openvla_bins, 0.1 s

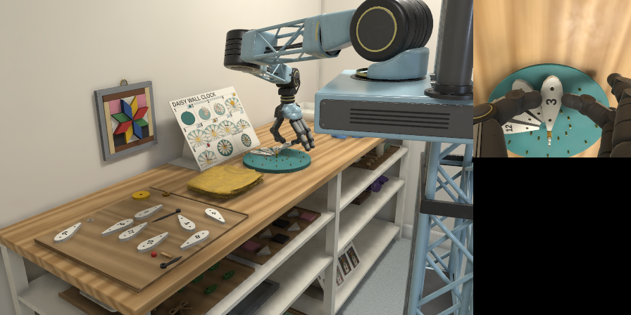R 221 -61 1821, 5 96 29, 81 13 -57, 27, tips 0 -27 158, 30 95 176, 0 24 161, -30 106 172. Base. Camera 583, -3 -95 -32

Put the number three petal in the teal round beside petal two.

128 128 128 128 128 128 20 128 128 128 128 128 128 128 128 128 128 128 128 128 128 128
